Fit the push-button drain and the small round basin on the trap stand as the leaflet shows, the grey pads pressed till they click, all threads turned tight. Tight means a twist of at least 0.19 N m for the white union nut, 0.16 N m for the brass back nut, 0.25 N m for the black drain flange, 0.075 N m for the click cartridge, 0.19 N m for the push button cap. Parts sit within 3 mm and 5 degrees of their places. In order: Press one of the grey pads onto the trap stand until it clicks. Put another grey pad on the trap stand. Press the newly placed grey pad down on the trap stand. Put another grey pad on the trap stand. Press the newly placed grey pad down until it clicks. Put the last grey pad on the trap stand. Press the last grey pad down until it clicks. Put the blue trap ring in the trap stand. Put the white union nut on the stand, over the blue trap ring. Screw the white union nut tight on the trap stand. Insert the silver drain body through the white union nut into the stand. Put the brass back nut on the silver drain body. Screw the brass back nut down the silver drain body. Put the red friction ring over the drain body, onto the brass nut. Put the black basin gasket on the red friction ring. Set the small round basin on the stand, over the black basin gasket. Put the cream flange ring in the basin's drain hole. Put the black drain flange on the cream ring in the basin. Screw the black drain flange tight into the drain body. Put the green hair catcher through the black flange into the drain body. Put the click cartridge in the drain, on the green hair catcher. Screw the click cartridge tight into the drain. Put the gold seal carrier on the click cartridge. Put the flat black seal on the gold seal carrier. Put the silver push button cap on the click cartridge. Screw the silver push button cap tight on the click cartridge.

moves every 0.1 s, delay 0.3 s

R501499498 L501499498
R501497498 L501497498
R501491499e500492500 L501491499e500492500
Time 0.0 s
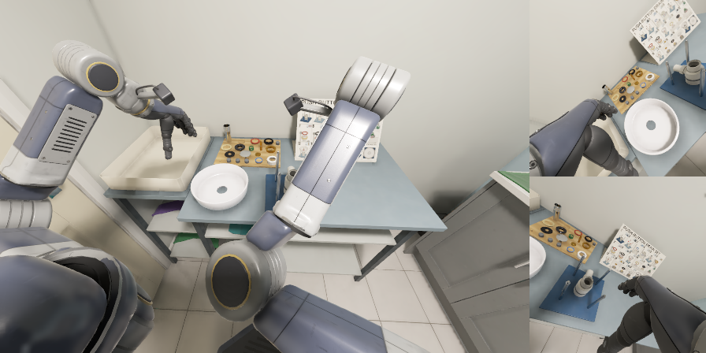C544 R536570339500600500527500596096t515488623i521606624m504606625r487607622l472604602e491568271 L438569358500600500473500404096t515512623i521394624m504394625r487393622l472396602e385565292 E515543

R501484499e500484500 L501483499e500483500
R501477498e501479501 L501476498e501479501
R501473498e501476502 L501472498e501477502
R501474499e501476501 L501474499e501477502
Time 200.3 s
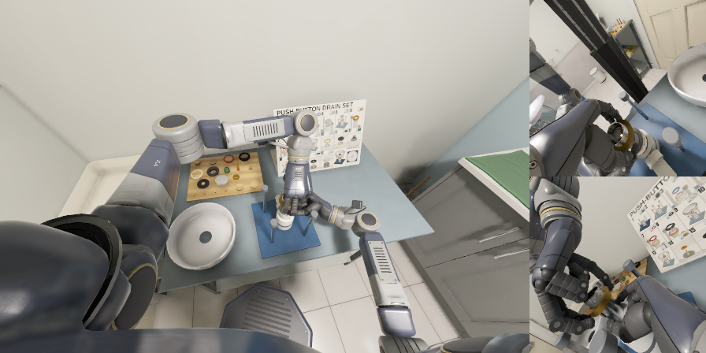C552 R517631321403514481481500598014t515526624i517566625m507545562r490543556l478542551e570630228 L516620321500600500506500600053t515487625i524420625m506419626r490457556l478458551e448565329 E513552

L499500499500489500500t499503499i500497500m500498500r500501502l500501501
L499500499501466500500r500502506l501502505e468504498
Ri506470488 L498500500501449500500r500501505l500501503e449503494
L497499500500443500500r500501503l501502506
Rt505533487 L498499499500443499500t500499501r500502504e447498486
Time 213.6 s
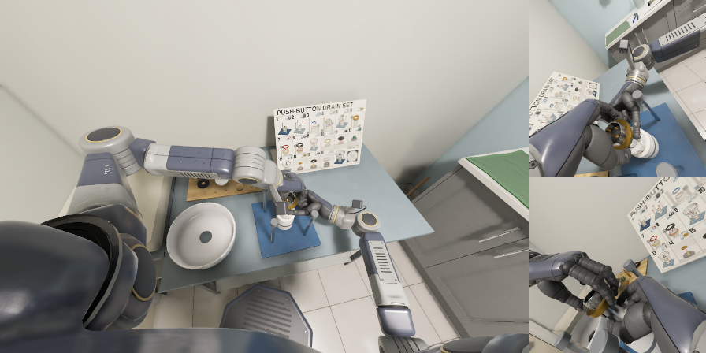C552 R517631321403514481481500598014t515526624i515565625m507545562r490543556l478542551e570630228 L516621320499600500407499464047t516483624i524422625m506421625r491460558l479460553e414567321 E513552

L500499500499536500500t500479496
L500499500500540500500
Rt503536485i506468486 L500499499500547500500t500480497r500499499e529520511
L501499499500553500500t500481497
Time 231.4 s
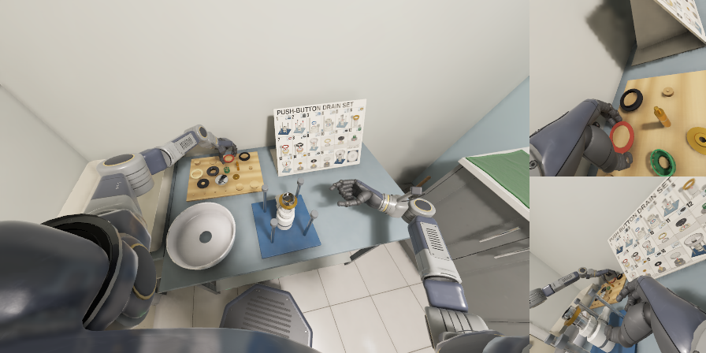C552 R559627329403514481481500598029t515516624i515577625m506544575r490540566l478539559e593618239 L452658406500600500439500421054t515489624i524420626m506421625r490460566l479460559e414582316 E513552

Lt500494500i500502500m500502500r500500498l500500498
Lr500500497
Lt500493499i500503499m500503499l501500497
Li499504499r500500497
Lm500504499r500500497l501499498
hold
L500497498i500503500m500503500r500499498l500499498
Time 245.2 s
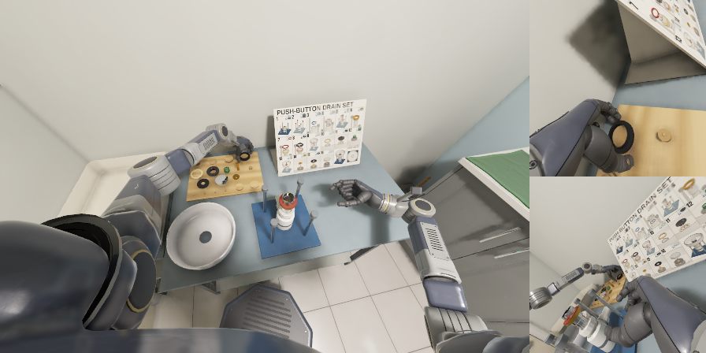C552 R559627329403514481481500598029t515516624i515577625m506544575r490540566l478539559e593618239 L472658409500600500438500421066t515494625i524413625m507413625r490460566l479461560e427588319 E513552

Lt500501500i499500500m499500500
Lt500499500i500501500m500501500l500500499
Lt500498500m500501500l500500499
Lt500499500
Lt500499500i500501500r500500499
Lm500501500
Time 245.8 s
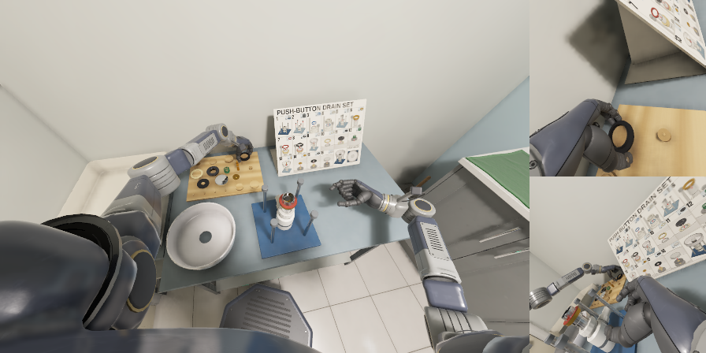C552 R559627329403514481481500598029t515516624i515577625m506544575r490540566l478539559e593618239 L472658409500600500439500421055t515489625i524419625m506419625r490460566l479461559e427588319 E513552

Ll500500499
hold
Li500501500r500500499
Lt500499500
hold
L500496498
L501483496
L502468491501499499500m500501500e479486499
L506457481e469480495
L510451470501500499500e466477492
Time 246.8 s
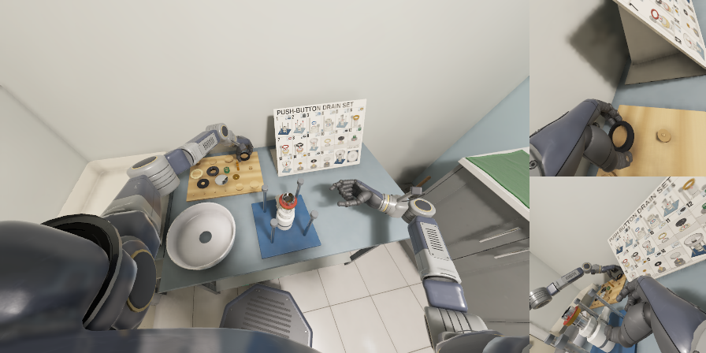C552 R559627329403514481481500598029t515516624i515577625m506544575r490540566l478539559e593618239 L472657408500600500439500421054t515489625i524420625m506419625r490460564l479461558e426588319 E513552

L512448466502500498500i500501500e469477491
L512447466502500498500e474476491
L513448466501500499500t500499500e480475493
L513447466501500499500m500501500e484475494
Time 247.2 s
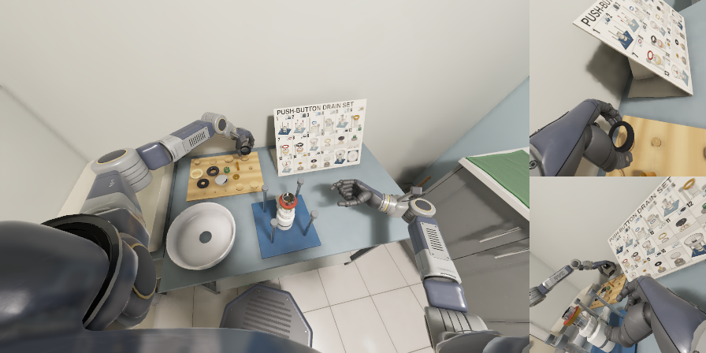C552 R559627329403514481481500598029t515516624i515577625m506544575r490540566l478539559e593618239 L476638399501600503439503421054t515488625i524420625m506420625r490460564l479461558e413580317 E513552

L513447466501500498500e486474494
L513448466501500498500t500498500
L515454464502500498500i500501500
L516462462503500498500
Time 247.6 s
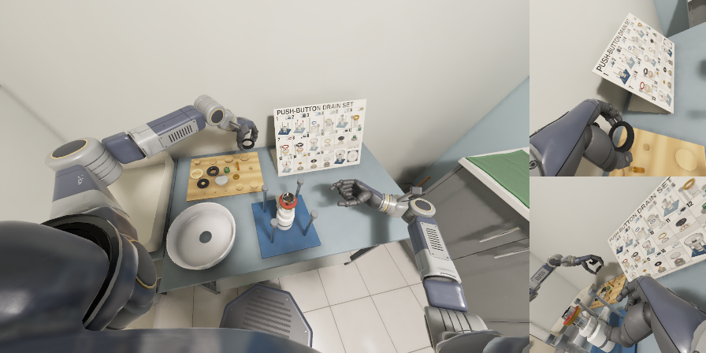C552 R559627329403514481481500598029t515516624i515577625m506544575r490540566l478539559e593618239 L481615385503600506440507421053t515488625i524421625m506420625r490460564l479461558e402569313 E513552

L519474459503500497500m500501500
L521485456503500497500e497491498
L524497452504500497500e500496501
Re503497501 L526507449505499496500r500500501
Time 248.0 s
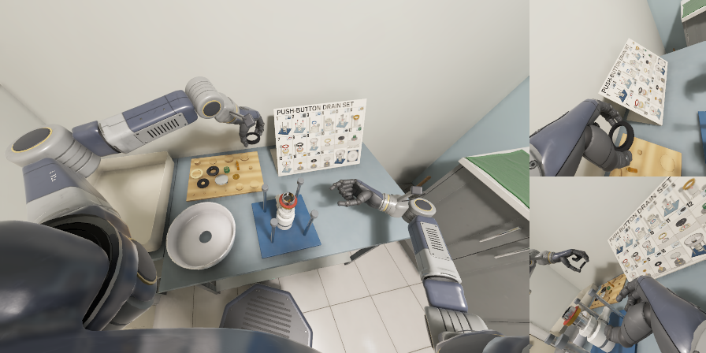C552 R559627329403514481481500598029t515516624i515577625m506544575r490540566l478539559e593618239 L488597369506599510440512421052t515487625i524421625m506421625r490460564l479461558e398559310 E513552

L528513447505499495500i500501500
L529517446505500496500
L529518445505500496500m500501500
L528518447505499496500
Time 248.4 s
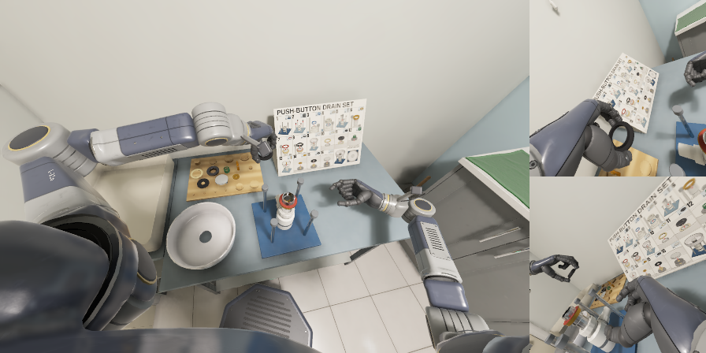C552 R559627329403514481481500598029t515516624i515577625m506544575r490540566l478539559e594618239 L498597348512598517442521421051t515487625i524421626m506421625r490460565l479461558e398558310 E513552

L523520455505499496500i500498500m500499500l500500501e543525520
L518521465504499497500m500498500e538522515
L510513480502500498500
L503504493
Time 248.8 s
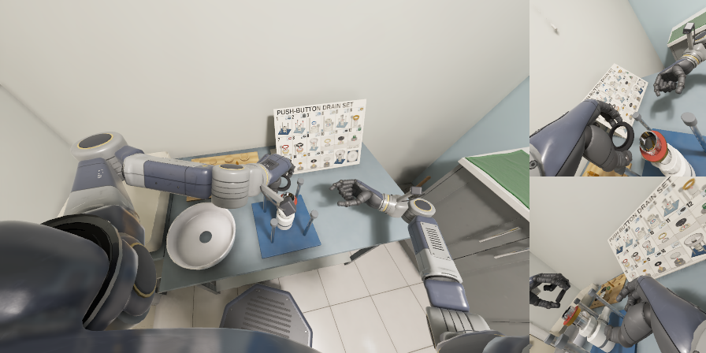C552 R559627329403514481481500598029t515516624i515577625m506544575r490540566l478539559e594618239 L511605325518595525444531423050t515487625i524422626m506422625r490460565l479461558e410569318 E513552

hold
Li500503500m500503500
hold
hold
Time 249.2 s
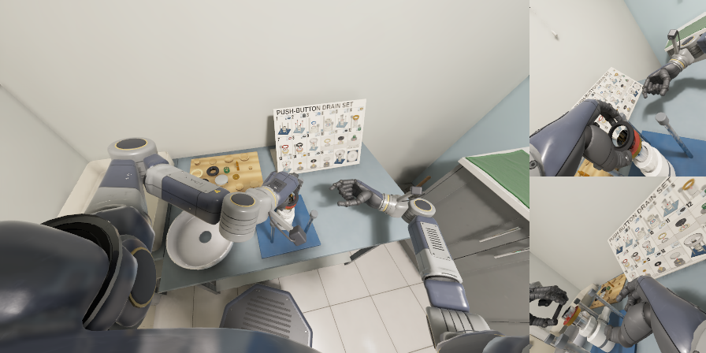C552 R559627329403514481481500598029t515516624i515577625m506544575r490540566l478539559e593618239 L515610318520594528445534424052t515487625i524420626m506419625r490460565l478461559e421575322 E513552

L499500500m500501500
hold
hold
L499500499
hold
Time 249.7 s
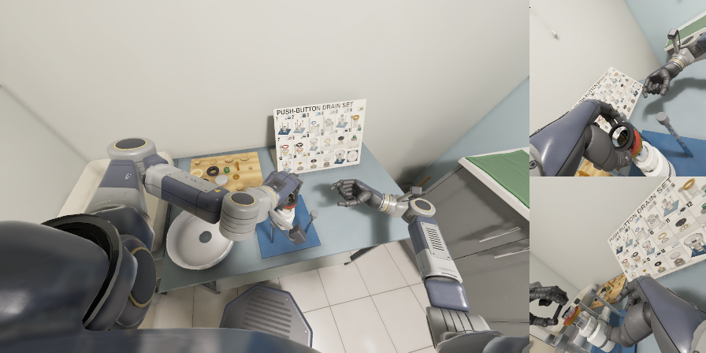C552 R559627329403514481481500598029t515516624i515577625m506544575r490540566l478539559e594618239 L515610318520594528445534424050t515487625i524422626m506422625r490460565l478461559e420575322 E513552

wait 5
L500504501
L500508503
L501505503
L502501503
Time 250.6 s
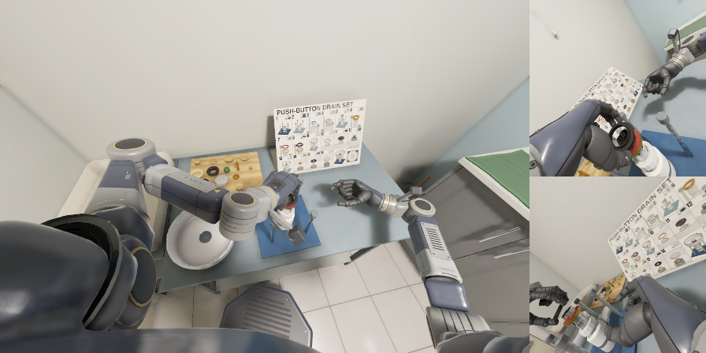C552 R559627329403514481481500598029t515516624i515577625m506544575r490540566l478539559e594618239 L515610319520594528445534424050t515487625i524422626m506422625r490460565l478461559e420575322 E513552

L502500503
L502500503499500501500
L502501504493500506500
L503502504486500511500
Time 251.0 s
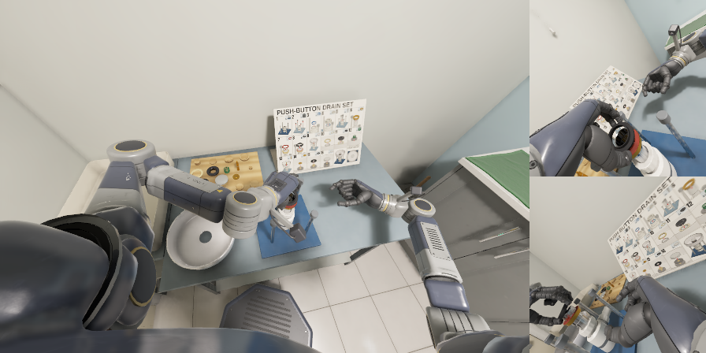C552 R559627329403514481481500598029t515516624i515577625m506544575r490540566l478539559e594618239 L515612320520594528445534424050t515487625i524422626m506422625r490460565l478461559e420576321 E513552

L502501502486500510500e510486507
L501501501489500507500
L501501501491500506500
L501502501492500506500
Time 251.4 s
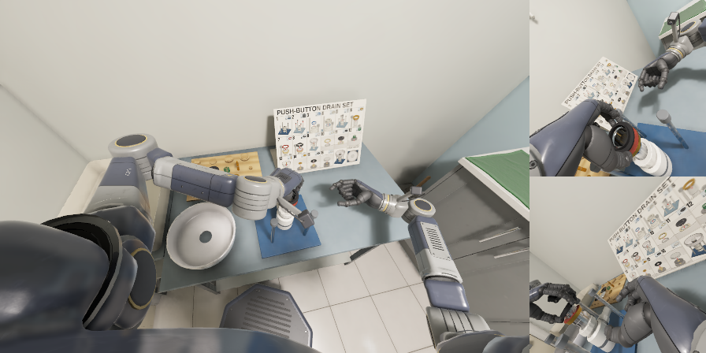C552 R559627329403514481481500598029t515516624i515577625m506544575r490540566l478539559e594618239 L516613322510599514442517420052t515488625i524422626m506422626r490460565l478461559e423574323 E513552

L499503499495500504500
L498504497
L497505497
L498506497
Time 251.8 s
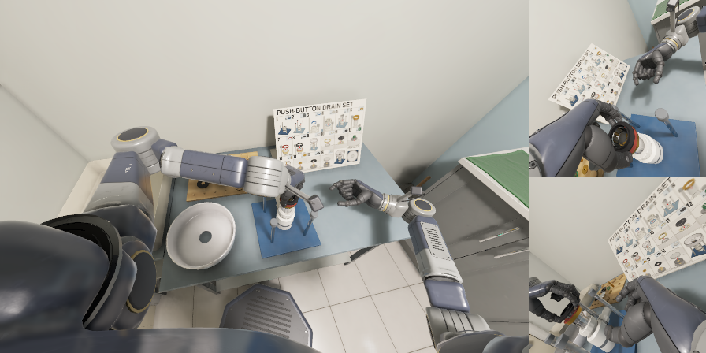C552 R559627329403514481481500598029t515516624i515577625m506544575r490540566l478539559e594618239 L517614322500600501442501419053t515489625i524422626m506421626r490460565l478461559e426570325 E513552

L499504498
L499501499
hold
hold
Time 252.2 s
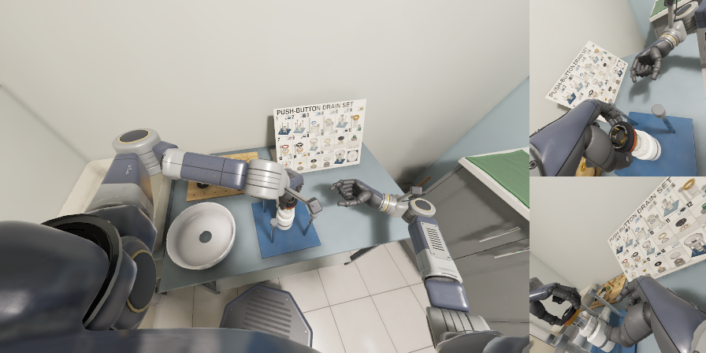C552 R559627329403514481481500598029t515516624i515577625m506544575r490540566l478539559e594618239 L516617321500600500441500419053t515489625i524422626m506421626r490460565l478461559e426571325 E513552

hold
Lt500499500i500501500m500501500
Lt500501500i500499500m500499500
Lt500502500i500498500m500498500
Lt500504500i500496500m500496500
Lt500505500i500495500m500495500
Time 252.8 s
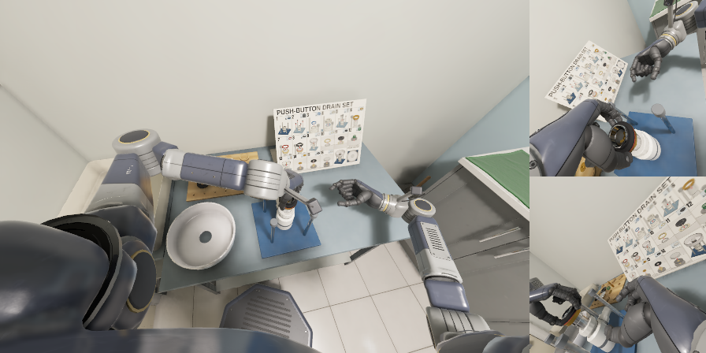C552 R559627329403514481481500598029t515516624i515577625m506544575r490540566l478539559e594618239 L516617321500600500441500419053t515489625i524422626m506421626r490460565l478461559e426572324 E513552

Lt500505500i500492500m500492500
Lt500502500r500500501
hold
hold
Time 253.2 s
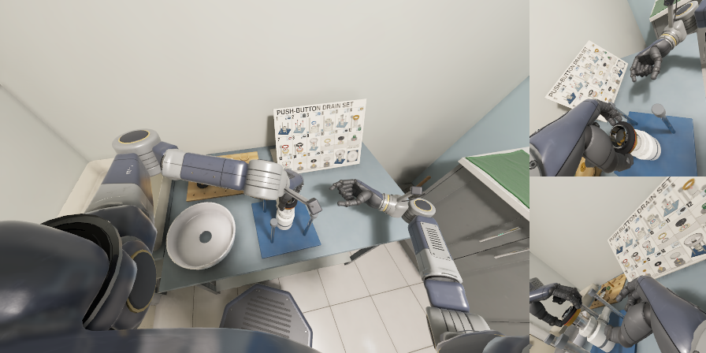C552 R559627329403514481481500598029t515516624i515577625m506544575r490540566l478539559e594618239 L516617321500600501442500419060t515493625i524418626m506417626r490460565l478461559e426572324 E513552

hold
Ll501500501
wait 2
Rt500499500i500501500
Rt500493501i501509502m499501511
Rt500483501i504517501m498514534
Rt500476499i505524499m499537547
Rt500479498i507519498m500557538
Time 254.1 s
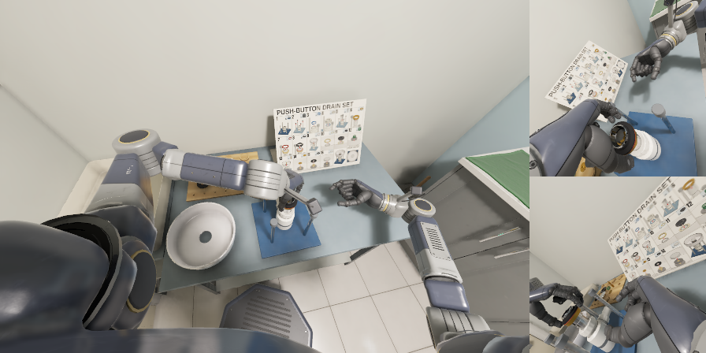C552 R559627329403514481481500598029t515516624i515577625m506544575r490540566l478539559e594618239 L516617321500600501441500419069t515495625i524412626m506411626r490460566l479461560e426572324 E513552

Rt500487498i505512498m502544518
Rm502527502
Rm501512499
hold
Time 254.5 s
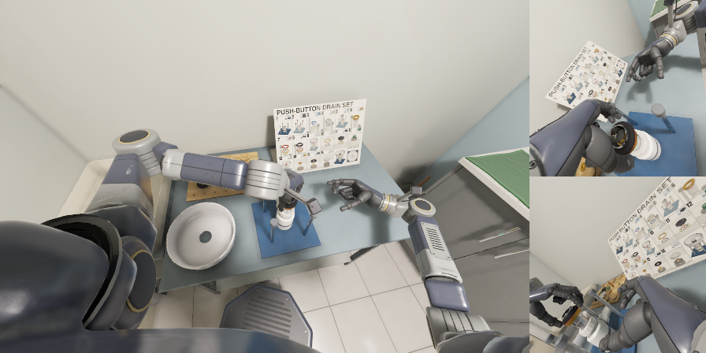C552 R559627329403514481481500598081t515493624i520602625m505576623r490540566l478539559e594618239 L516617321500600501441500419069t515495625i524412626m506411626r490460566l479461560e426572324 E513552

R491490492503498497500t500509501i500492501m500490500 L499493499
R476474479507495491500t500516501i500488501m500488500 L498482499e500488502
R466462470510493487500t500515501i501486501m500489500 L488480498500505500500t500493500i500508500m500508500
R463458467511492486500t500512500i501488500m500488500 L470487498500513500500t500490500i500511500m500512500
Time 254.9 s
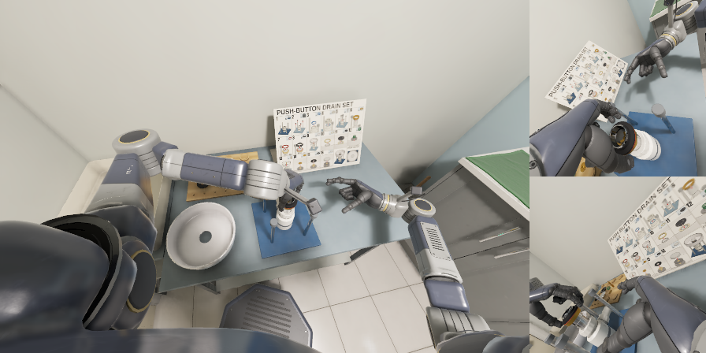C552 R559627329403514481481500598096t515488623i523606624m506605625r490540566l478539559e594618239 L516617321500600501441500419069t515495625i524412626m506411626r490460566l479461560e426572324 E513552

R460462468511491486500t500512500i500488500m500488500e505497491 L454495499499519499500t500490500i500511500m500512500
R457467471512491485500t500513500i500489500m500488500 L445500499499522499500t500490500i500511500m500512500
R456475474512491484500t500512500i500489500m500488500 L443502499500523499500t500491500i500506500m500506500
R455484478512490485500t500510500i500488500m500488500 L446503499500523499500t500496500i499502500m500502500e443496432
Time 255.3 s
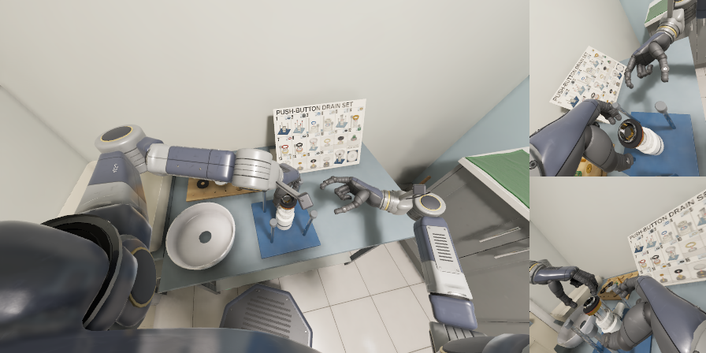C552 R546614318409533475471492595071t515505624i524590626m506591626r490540566l478539559e592619232 L509610321499600501434500425057t515490625i524418626m506418626r490460566l479461560e416568322 E513552

R454491481513490485500t500501500i500498500m500498500 L448504499500523499500t500500499i499503499m500503499r500500499l500500499e458493435
R450499484514490483500t501513498i499493499m500494498r500500499l501500499 L449507500500523500500t500497500i500502500m500502500r499500500l499500500e472505442
R445505486515490482500t500503500i500497500m500497500r500500501l501500500 L448510500500523500500t500498500i500502500m500502500r500500499l500500499e484516450
R441509487515489481500t500509498i500493499m500493499r500500499 L447514500499523499500e491518458
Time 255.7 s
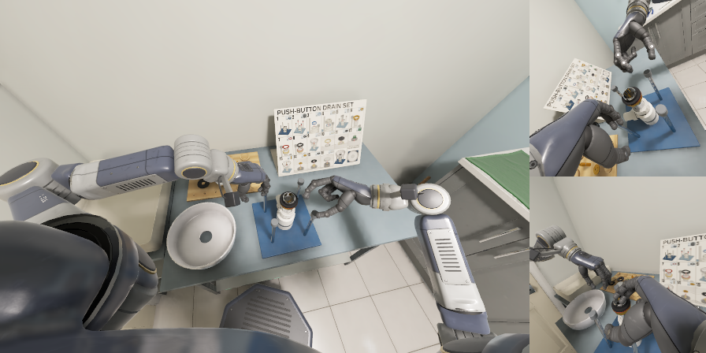C552 R528604307424558471455484588041t515519625i524576626m506575626r490540566l478539559e597617233 L487611321501600500413501451037t515479625i524428626m506428626r490460566l479461560e387569295 E513552

R439512487515489480500t499497501i501500500m500501501r500500501 L448519499499523499500t500499500r500500501l501500500e496517468
R439513486516489480500i501500500m500501500 L449524499500522500500r500500501e499514478
R439513486516489481500i500501501 L450527499500522500500l500500501e501511487
R441513486516489481500 L450527498500522500500e502509493
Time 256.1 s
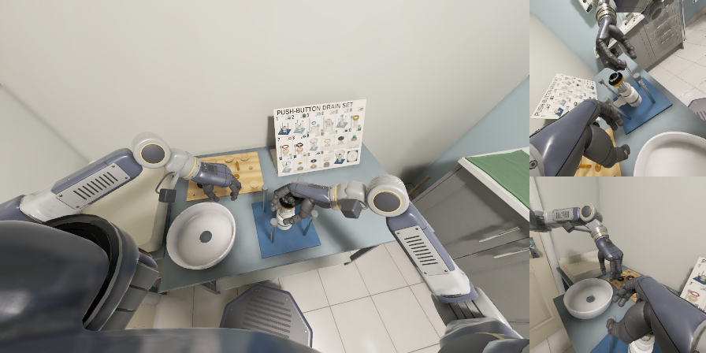C552 R505606301449582476436482575029t516526624i524570625m506570625r490540566l479539559e599610251 L463616321503600499401503483033t515478625i524430626m506430626r490460565l479461559e377574272 E513552

R446516487515490483500 L450528498500522500500e502506499
R457520490512493487500 L450529498500522500500e500497506
R471525493508495491500 L454528498500521501500e499493510
R487530496504498495500 L463528498500518501500
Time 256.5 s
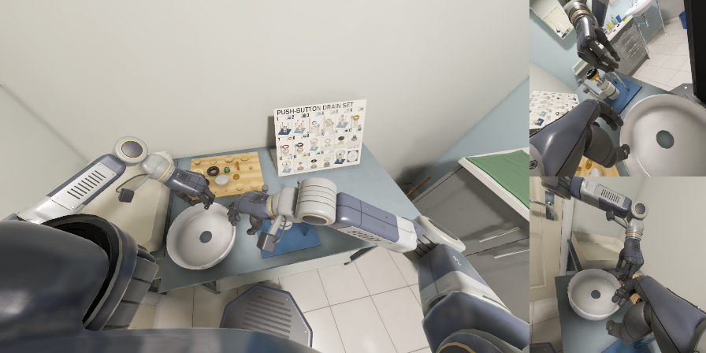C552 R480613296480597491419489558032t515524625i524570626m506571625r490540566l479539559e584597284 L442627321505600499401505516033t515477625i524430625m506430626r490460566l479461560e377579263 E513552

R497533498502499498500 L474525498500513501500
R501535499 L488514498500507501500
R501535499 L497503499
R501534499e505514489
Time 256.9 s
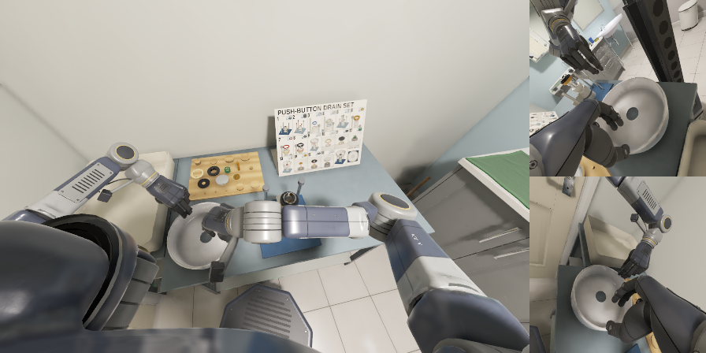C552 R467624294495600502413495550032t515523625i524570626m506571625r490540566l479539559e568594293 L422639321505600498410506544033t515477625i524430625m506430626r490460566l479461560e378579265 E513552

R500530499e504510491 L500499499
R501517499
hold
R501499499
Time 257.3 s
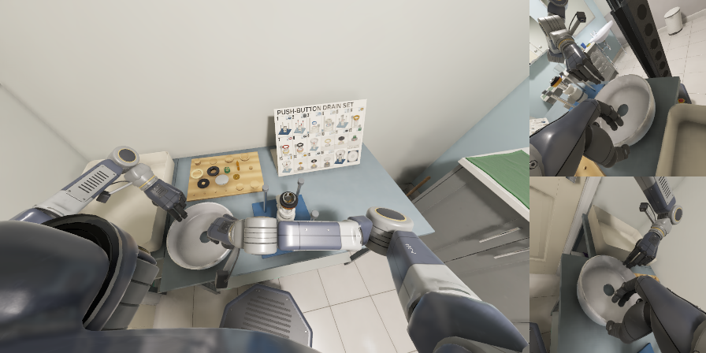C552 R466639294496600503413495549032t515523625i524570626m506571625r490540566l479539559e569601288 L418643321505600498413505549033t515477625i524430625m506430626r490460566l479461560e378580266 E513552

hold
hold
hold
R501499499 L501499499
L502499499
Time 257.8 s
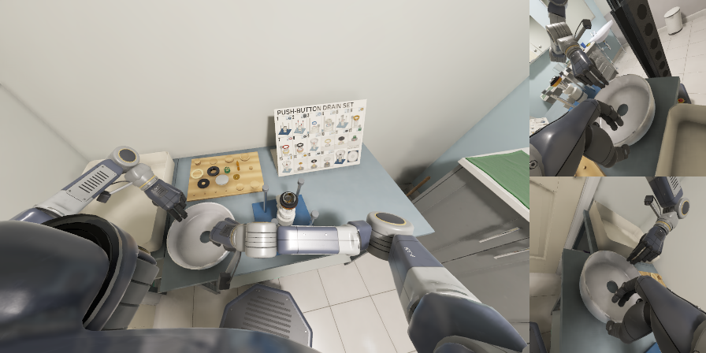C552 R466644294495600503413495549032t515523625i524570626m506571625r490540566l479539559e570603286 L418643321504600498413505549033t515477625i524430625m506430626r490460566l479461560e378580267 E513552

hold
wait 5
R501510500 L500510499
R500521500 L499521499
R500523499 L500523499e503507504
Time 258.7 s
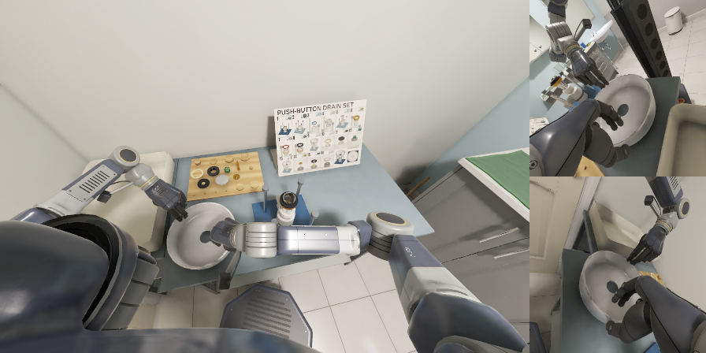C552 R466644294495600503413495549032t515523625i524570626m506571625r490540566l479539559e570603286 L418643321504600498413505549033t515477625i524430625m506430626r490460566l479461560e378580267 E513552

R500519499 L501519499e503506504
R501511499 L500510499
hold
hold
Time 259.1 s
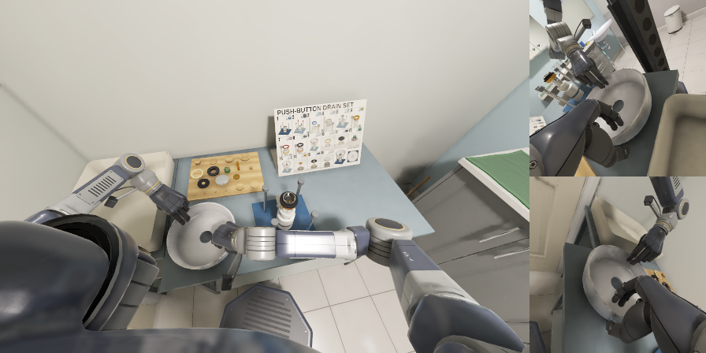C552 R466652294496600503413495549032t515523625i524570626m506571625r490540566l479539559e570606284 L418652321504600497413505549033t515477625i524430625m506430626r490460566l479461560e379583267 E513552

Rt500506499i500494499m500496500 L501499499t500495500i500505500m500505500
Ri500493499 Lt500494500m500506500
Rt500506500i500494500m500496501 Li500505500m500506500
Ri500496500m500495500 Lt499495500i500506500m500506500
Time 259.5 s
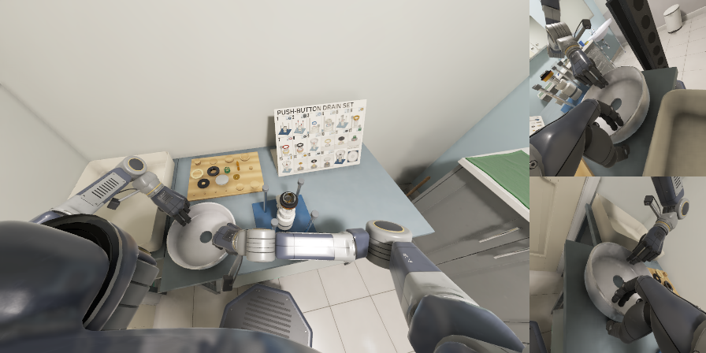C552 R466654294495600503413495549032t515523625i524570626m506571625r490540566l479539559e570607282 L418653321504600497413505549033t515477625i523430625m506430626r490460566l479461560e380584268 E513552

Rt500503500i500496500m500495500 Lt499495500i500505500m500506500
Rt500504500i500495500m500494500 Lt500495500i500506500m500506500
Rt500505500i500495500m500495500 Lt500495500i500506500m500506500
Ri500495500m500495500 Lt500495500i500506500m500501500
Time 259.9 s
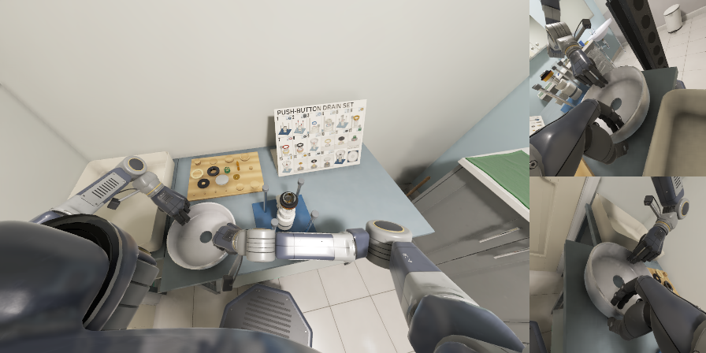C552 R466653294495600503413495549019t515530624i524563625m506565625r490540566l479539559e570607282 L418653321504600498413505549018t515471625i524437626m506438626r490460566l479461560e380584268 E513552

Rt500504500i500495500m500494500 Lt500495500i500506500m500500499
Rt500505500i500495500m500495500 Lt500494500i500501500
Rt500500499i500499500m500494500 Lt500494500i500500499
Rt500502499i499498499m500499499 Lt500493497i499507497m500504498
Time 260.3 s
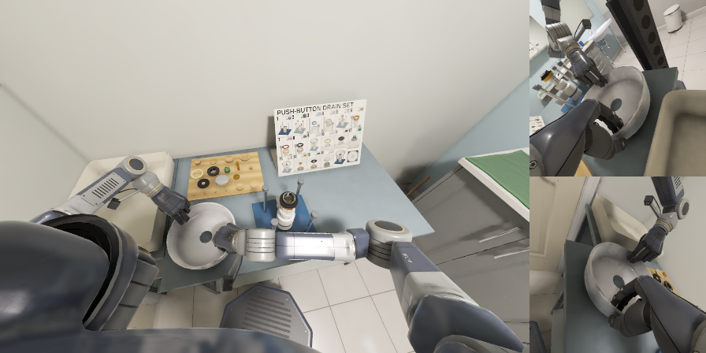C552 R466653294495600503413495549008t515534625i524557625m506558625r490540566l479539559e570607283 L418653321504600497413505549008t515465625i524443626m506441626r490460566l479461560e380584268 E513552

Rt502517494i498491496m499493496r500500498l500500499 Lt502480491i497516494m499512495r500500497l500500498
Rt504531487i496485494m499488493r500500497l500500498 Lt504468483i495523491m499518491l501500497
Rt505539480i496481491m499483490l500500497 Lt505464480i494524490m499519490r500500497
Rt505537480r500500497 Lm498517491r500500497l501499497
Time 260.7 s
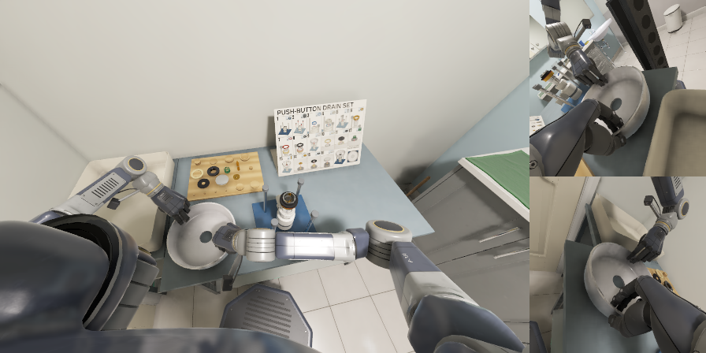C552 R466653294495600503413495549006t515534624i524555626m506555626r490540566l479539559e570607283 L418653321504600497413505549004t515461625i525442626m507441625r490460566l479461560e380584268 E513552

Ri498480490r500500497l501501497 Lr500500497
Rm500483490r500500497 Lt507463479i495521490r500500497l500500498
Rr500500497l501501498 Lr500500497l500500498
Ri499480491r500500497l500500498
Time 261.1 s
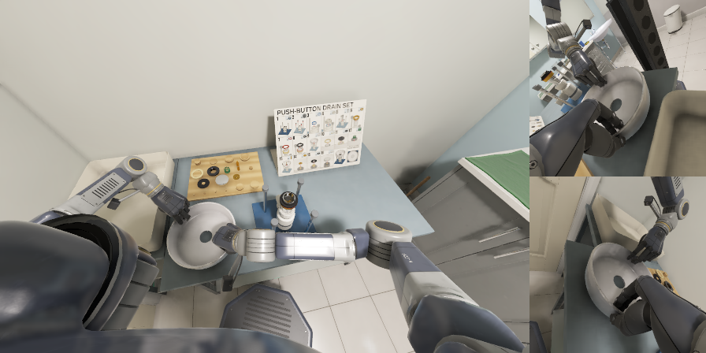C552 R466654294495600503413494549002t514537624i518554625m504554625r490540562l479539556e570607283 L418653321505600497413505549002t514461624i524445626m503444624r490460562l479460556e380585268 E513552

Lt506463479r500499497l500499498
R500496498t504536481r500501497l500500498 L500496500
R500489498 L500489500
R502476499 L502476500i494522489r499499499l500499498
